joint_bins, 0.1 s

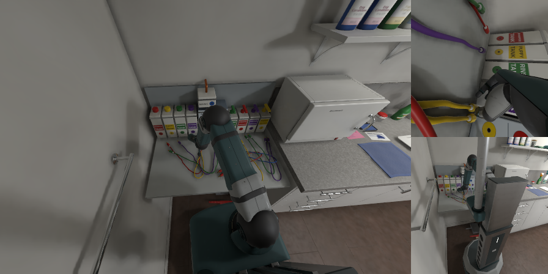R joints -12 59 102 -37 -57, 691 114 864, 58 -39 -71, 59 81 4, 9, tips 2 30 122, 16 65 126, 6 43 72. Torso joints 712. Base. Head -10 49. Camera 15 160 1661, 64 -11 -76, -17 -99 0

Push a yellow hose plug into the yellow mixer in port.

128 128 128 128 128 34 128 131 128 128 126 128 128 128 128 128 128 128 128 128 128
